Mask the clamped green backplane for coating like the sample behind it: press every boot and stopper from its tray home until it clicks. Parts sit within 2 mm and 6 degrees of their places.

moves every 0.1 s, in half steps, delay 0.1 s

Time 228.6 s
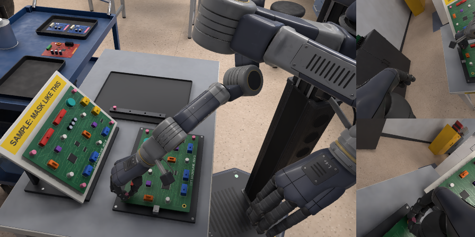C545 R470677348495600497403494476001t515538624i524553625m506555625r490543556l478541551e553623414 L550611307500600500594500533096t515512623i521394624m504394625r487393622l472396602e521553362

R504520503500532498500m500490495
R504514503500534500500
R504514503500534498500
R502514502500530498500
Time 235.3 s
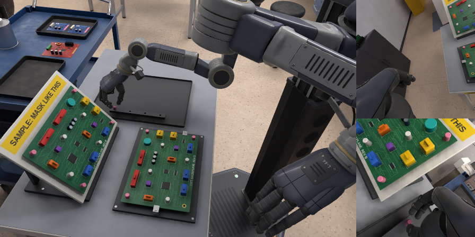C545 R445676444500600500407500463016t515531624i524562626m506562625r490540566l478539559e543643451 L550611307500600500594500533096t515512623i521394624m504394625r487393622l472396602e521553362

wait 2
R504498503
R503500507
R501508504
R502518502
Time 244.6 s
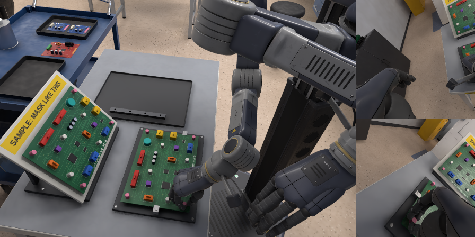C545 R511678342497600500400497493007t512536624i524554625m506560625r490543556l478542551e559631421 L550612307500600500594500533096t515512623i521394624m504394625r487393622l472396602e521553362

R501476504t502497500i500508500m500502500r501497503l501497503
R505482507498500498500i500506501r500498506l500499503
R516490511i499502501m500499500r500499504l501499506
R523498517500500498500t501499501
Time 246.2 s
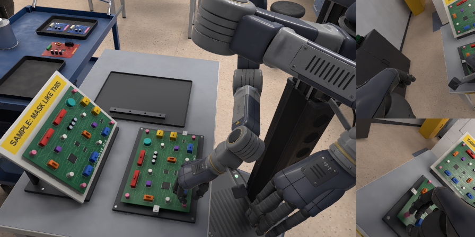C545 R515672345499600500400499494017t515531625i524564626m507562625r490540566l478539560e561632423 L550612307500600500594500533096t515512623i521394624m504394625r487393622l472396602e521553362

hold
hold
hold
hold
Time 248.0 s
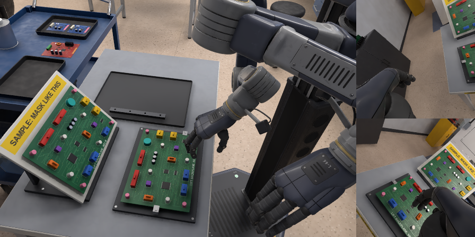C545 R526650368500600499402500480060t515509624i524584625m507585625r490540566l478539560e563641439 L550611307500600500594500533096t515512623i521394624m504394625r487393622l472396602e521553362

hold
hold
hold
hold
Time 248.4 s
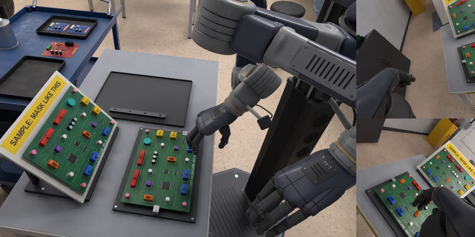C545 R527649370500600500402500479060t515509624i524584625m507585625r490540566l478539560e563641440 L550612307500600500594500533096t515512623i521394624m504394625r487393622l472396602e521553362

hold
hold
hold
hold
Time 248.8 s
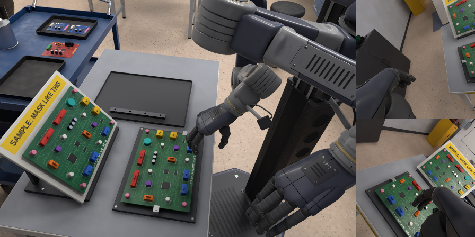C545 R527649370500600500402500479060t515509624i524584625m507585625r490540566l478539560e563641440 L550612307500600500594500533096t515512623i521394624m504394625r487393622l472396602e521553362

hold
hold
hold
hold
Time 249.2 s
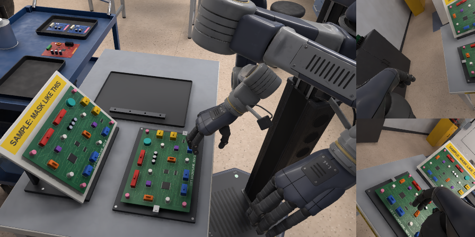C545 R527649370500600500402500479060t515509624i524584625m507585625r490540566l478539560e563641440 L550612307500600500594500533096t515512623i521394624m504394625r487393622l472396602e521553362

done
